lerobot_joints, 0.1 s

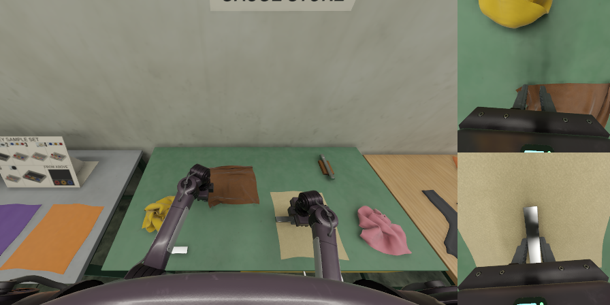R joints -11 -2 20 98 -31 -86 -79, 373 -306 896, 0 0 -100, -100 1 0, 25. L joints 6 -2 -13 85 -15 -91 -64, 471 113 928, 0 0 -100, 100 -2 0, 24. Torso joints 944. Base. Head 0 49. Camera 133 -1 1652, 66 0 -75, 0 -100 0
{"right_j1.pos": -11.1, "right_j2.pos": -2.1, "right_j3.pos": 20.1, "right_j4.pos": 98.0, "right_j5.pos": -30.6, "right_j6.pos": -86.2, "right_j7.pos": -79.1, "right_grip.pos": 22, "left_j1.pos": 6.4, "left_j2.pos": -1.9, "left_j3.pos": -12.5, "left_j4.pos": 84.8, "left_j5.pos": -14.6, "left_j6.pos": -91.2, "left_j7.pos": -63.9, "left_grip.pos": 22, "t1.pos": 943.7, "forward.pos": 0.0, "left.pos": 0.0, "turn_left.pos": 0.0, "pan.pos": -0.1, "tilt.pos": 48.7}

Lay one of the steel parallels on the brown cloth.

{"right_j1.pos": -10.8, "right_j2.pos": -2.7, "right_j3.pos": 20.1, "right_j4.pos": 98.9, "right_j5.pos": -30.8, "right_j6.pos": -87.4, "right_j7.pos": -79.1, "right_grip.pos": 0, "left_j1.pos": 6.4, "left_j2.pos": -1.9, "left_j3.pos": -12.5, "left_j4.pos": 84.8, "left_j5.pos": -14.7, "left_j6.pos": -91.2, "left_j7.pos": -64.0, "left_grip.pos": 22, "t1.pos": 943.8, "forward.pos": 0.1, "left.pos": 0.0, "turn_left.pos": 0.0, "pan.pos": -0.3, "tilt.pos": 48.5}
